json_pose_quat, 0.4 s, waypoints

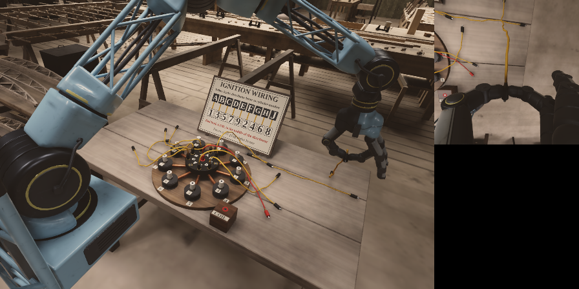R 618 -544 1176, 11 -9 -99, -2 -100 9, 5, tips 0 -17 156, 30 99 175, 0 11 159, -30 95 176. Base. Camera -123 -454 1621, 75 35 -56, 46 -88 6
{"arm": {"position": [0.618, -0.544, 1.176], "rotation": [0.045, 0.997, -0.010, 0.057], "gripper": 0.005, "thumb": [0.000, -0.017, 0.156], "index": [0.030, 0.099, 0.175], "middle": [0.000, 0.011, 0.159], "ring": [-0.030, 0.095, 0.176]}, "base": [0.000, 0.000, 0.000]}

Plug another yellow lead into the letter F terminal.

{"arm": {"position": [0.673, -0.556, 1.261], "rotation": [0.039, 0.991, 0.002, 0.129], "gripper": 0.000, "thumb": [0.000, -0.003, 0.148], "index": [0.030, 0.100, 0.174], "middle": [0.000, -0.013, 0.143]}}
